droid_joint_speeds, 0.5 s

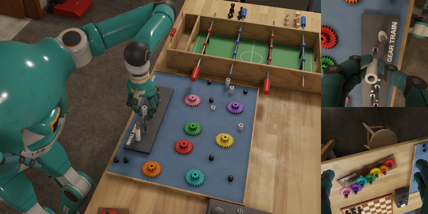R joints 125 110 -53 133 130 -91 -38, 333 -250 251, 16 23 -96, -17 96 20, 126, tips 0 -75 146, 12 74 147, -12 74 147. L joints 106 86 -55 137 -75 96 -85, 371 220 118, 5 3 -100, -96 -28 -6, 5, tips 0 12 146, 12 -11 147, -12 -10 146. Torso joints 362. Base. Camera 855 -462 952, -38 61 -70, 85 53 0

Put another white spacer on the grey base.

[0.00, 0.00, 0.00, 0.00, 0.00, 0.00, 0.00, 0.00, 0.000, 0.000, 0.000, 0.000, 0.000, 0.000, 0.000, 0.000, 0.000, -0.28, -0.05, -0.13, 0.08, -0.36, -0.18, 0.04, 1.00, 0.000, 0.000, 0.000, 0.000, 0.000, 0.000, 0.000, 0.000, 0.000, 0.000, 0.000, 0.000, 0.000]
